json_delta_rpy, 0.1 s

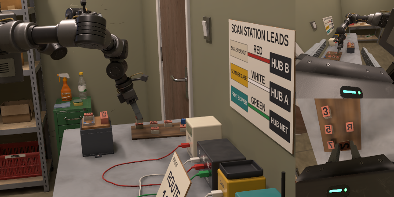R 549 -336 82, 34 -5 -94, -14 -99 0, 31. L 466 94 432, -7 -99 -9, -95 9 -30, 110. Base. Camera 72 -1983 559, 29 93 -23, 95 -31 -6

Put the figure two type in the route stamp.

{"right": {"position": {"x": -5.5, "y": -1.9, "z": 10.8}, "rotation": {"roll": 0.0, "pitch": -0.1, "yaw": 4.3}, "grip": 0.19}}
